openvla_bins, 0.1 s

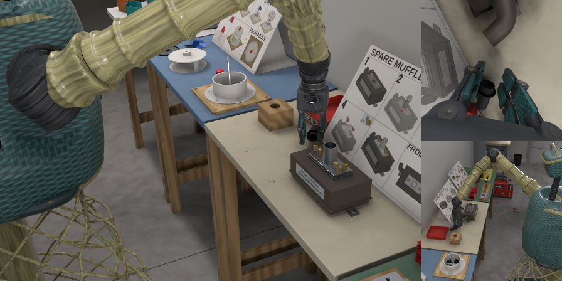R 284 -14 1515, 7 86 51, -96 -8 27, 36. Base. Camera 812, -7 -86 -50

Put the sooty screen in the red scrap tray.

128 129 129 128 128 128 81 128 128 128
